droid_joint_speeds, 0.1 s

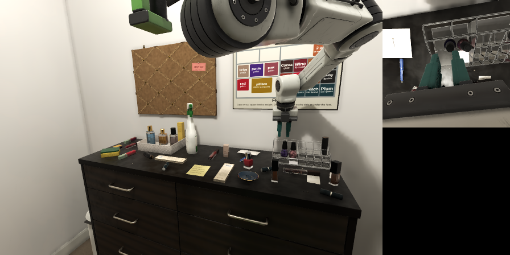R joints 42 96 -121 68 -78 51 21, 954 -91 127, 25 0 -97, 5 -100 1, 23. Torso joints 563. Base. Camera 16 -87 361, 88 43 -22, 43 -90 -5

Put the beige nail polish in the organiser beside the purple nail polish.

[-0.17, 0.07, 0.28, 0.11, 0.24, 0.44, -1.17, 0.52, 0.000, 0.000, 0.000, 0.00]
